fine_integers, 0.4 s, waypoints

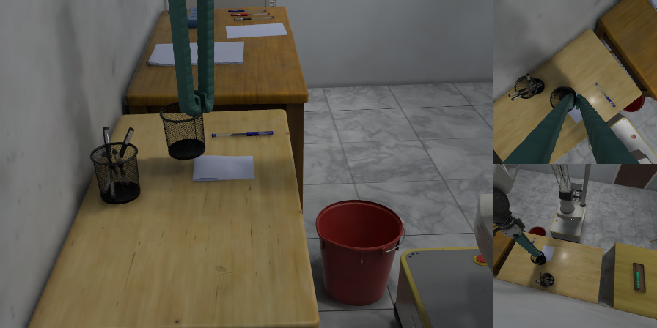R 862 -19 144, 3 0 -100, -71 -71 -2, 5. Camera 747 1147 637, 1 -87 -49, -100 1 -4
86245,-1946,14364,-28909,11948,-406,472

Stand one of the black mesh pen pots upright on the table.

80092,11385,14531,-28594,11845,-322,1
